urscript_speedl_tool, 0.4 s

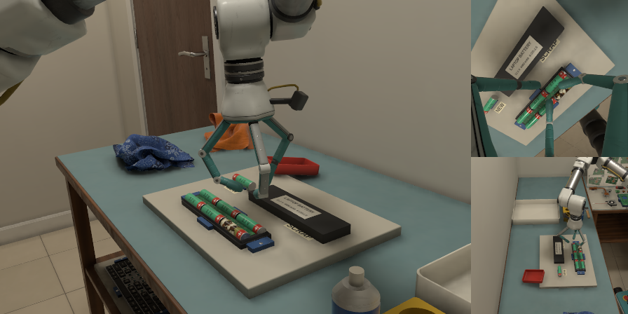R 16 309 692, 4 100 -1, -75 2 -67, 37, tips 0 -25 167, 22 13 167, -21 12 167. Base. Camera 372, -2 31 95, 100 5 0

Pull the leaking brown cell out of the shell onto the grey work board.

speedl(in_tool([-0.010, 0.039, 0.005, 0.01, 0.02, -0.12]), a=5)
rq_move(200)
set_thumb([0.000, 0.000, 0.000])
set_index([0.000, 0.000, 0.000])
set_middle([0.000, 0.000, 0.000])
set_base([0.000, 0.000, 0.000])
